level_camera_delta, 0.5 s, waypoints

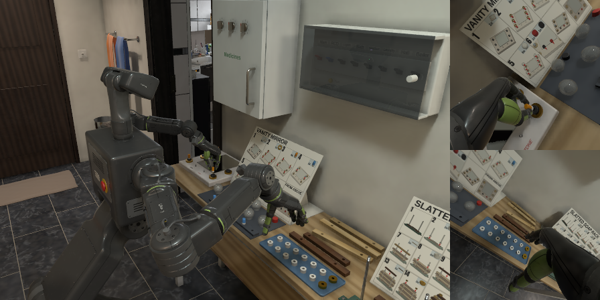R 165 624 923, -1 100 0, 84 1 55, 96, tips 15 -12 123, 21 106 124, 4 106 125, -13 107 122, -28 104 102. L -57 750 1590, 1 100 0, -99 1 -15, 1, tips 15 -35 124, 16 -58 126, 7 -45 65, -10 -42 57, -22 -40 52. Base. Camera 831, 0 38 92, 100 0 0

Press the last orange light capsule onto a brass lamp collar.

R500500499500499499500t500500500 L500510499500500496499t501491497i502510497m500500500r500500500l501501501 B500500500
